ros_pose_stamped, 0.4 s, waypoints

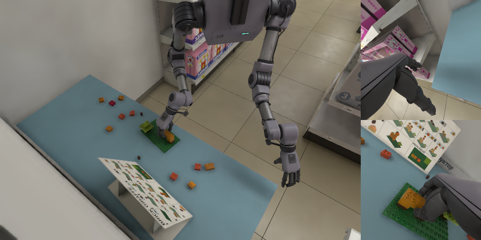R 273 -378 58, 3 -3 -100, 60 -80 4, 25, tips 14 25 124, 22 65 125, 5 65 124, -12 43 56, -28 40 51. L 622 138 103, 0 0 -100, -100 0 0, 96, tips 15 12 123, 26 -105 124, 5 -106 125, -16 -106 122, -40 -102 103. Base. Camera 1016 -359 1121, -61 5 -79, 14 99 -4
right_pose: {position: {x: 0.2733, y: -0.3783, z: 0.0579}, orientation: {x: 0.948, y: 0.319, z: 0.011, w: 0.018}}
right_gripper: {position: 0.0250}
right_thumb: {thumb_x: 0.0143, thumb_y: 0.0252, thumb_z: 0.1237}
right_index: {index_x: 0.0221, index_y: 0.0653, index_z: 0.1247}
right_middle: {middle_x: 0.0050, middle_y: 0.0651, middle_z: 0.1238}
right_ring: {ring_x: -0.0118, ring_y: 0.0434, ring_z: 0.0556}
right_little: {little_x: -0.0278, little_y: 0.0402, little_z: 0.0507}
left_pose: {position: {x: 0.6218, y: 0.1379, z: 0.1027}, orientation: {x: 0.707, y: -0.707, z: 0.001, w: 0.000}}
left_gripper: {position: 0.0960}
left_thumb: {thumb_x: 0.0150, thumb_y: 0.0120, thumb_z: 0.1231}
left_index: {index_x: 0.0259, index_y: -0.1054, index_z: 0.1244}
left_middle: {middle_x: 0.0050, middle_y: -0.1062, middle_z: 0.1253}
left_ring: {ring_x: -0.0161, ring_y: -0.1063, ring_z: 0.1217}
left_little: {little_x: -0.0397, little_y: -0.1020, little_z: 0.1032}
base: {forward: 0.0000, left: 0.0000, turn_left: 0.000}

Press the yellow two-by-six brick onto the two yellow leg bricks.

right_pose: {position: {x: 0.2713, y: -0.3780, z: 0.0579}, orientation: {x: 0.948, y: 0.319, z: 0.006, w: 0.013}}
right_gripper: {position: 0.0125}
right_thumb: {thumb_x: 0.0140, thumb_y: 0.0242, thumb_z: 0.1237}
right_index: {index_x: 0.0221, index_y: 0.0653, index_z: 0.1255}
right_middle: {middle_x: 0.0050, middle_y: 0.0652, middle_z: 0.1248}
right_ring: {ring_x: -0.0116, ring_y: 0.0435, ring_z: 0.0556}
right_little: {little_x: -0.0275, little_y: 0.0400, little_z: 0.0511}
left_pose: {position: {x: 0.6215, y: 0.1397, z: 0.1023}, orientation: {x: 0.707, y: -0.707, z: 0.000, w: 0.000}}
base: {forward: 0.0000, left: -0.0001, turn_left: 0.000}
